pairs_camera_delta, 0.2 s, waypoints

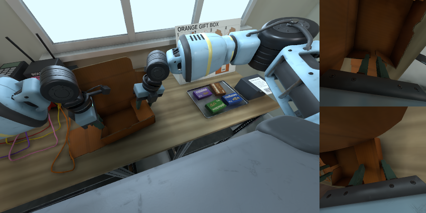R -72 -7 489, -31 57 76, 84 -21 50, 48. L -242 68 431, 1 59 81, 48 70 -52, 21. Base. Head -18 53. Camera 449, 0 -60 -80

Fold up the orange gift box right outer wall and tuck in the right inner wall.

R: position x=-6 y=+3 z=+12 rotation rx=+6.5 ry=+7.0 rz=-4.0 grip=-1 | L: position x=-3 y=+8 z=+9 rotation rx=-0.9 ry=-0.1 rz=+0.3 grip=+3 | base forward=+0 left=+0 turn_left=+0.0 | head pan=+0.1 tilt=+0.0
